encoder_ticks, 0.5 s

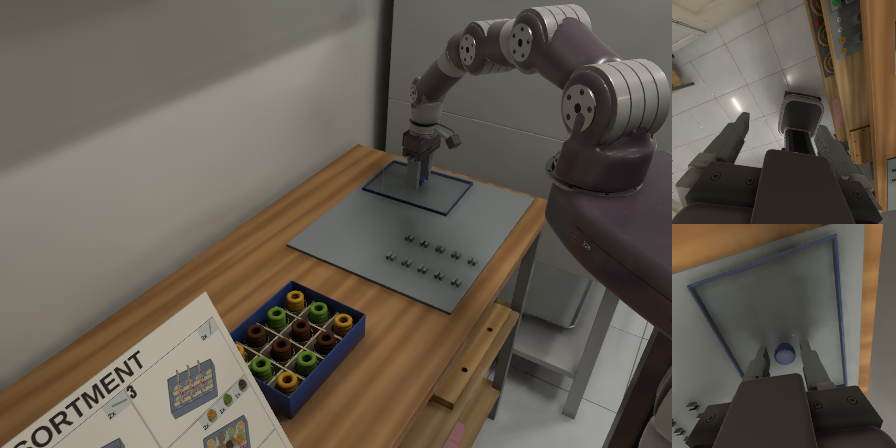R joints 96 75 22 36 0 46 -35, 5 -716 35, 0 -1 -100, -88 -48 0, 44. L joints 7 29 1 116 0 34 -7, 425 231 267, 0 0 -100, 0 -100 0, 94. Torso joints 813. Base. Camera 682 311 727, -34 -76 -56, -91 40 0
3141,2906,2303,2454,2049,2570,1652,44,2125,2379,2059,3365,2048,2437,1971,94,813,0,0,2048

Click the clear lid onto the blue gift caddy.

3141,2907,2302,2453,2049,2571,1652,17,2125,2379,2059,3365,2047,2437,1972,94,813,0,0,2048
